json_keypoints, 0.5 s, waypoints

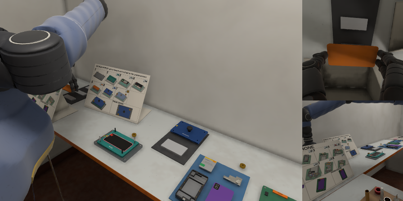R 863 113 99, -1 -1 -100, -52 -86 2, 142, tips 0 -83 177, 15 81 179, -15 81 178. Base. Camera -387 -538 695, 88 4 -47, 7 -100 4
{"arm": {"points": [864.7, 114.6, 218.5, 905.2, 182.2, 97.2, 821.6, 43.9, 99.9], "thumb": [0.0, -83.1, 177.5], "index": [15.2, 81.1, 178.8], "middle": [-15.2, 81.0, 178.4]}, "base": [0.0, 0.0, 0.000]}

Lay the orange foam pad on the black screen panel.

{"arm": {"points": [826.1, 58.5, 302.5, 863.4, 120.1, 181.7, 787.7, -5.5, 183.4], "thumb": [0.0, -74.8, 179.5], "index": [15.2, 75.1, 180.4], "middle": [-15.2, 74.8, 180.2]}, "base": [0.2, -0.1, 0.001]}
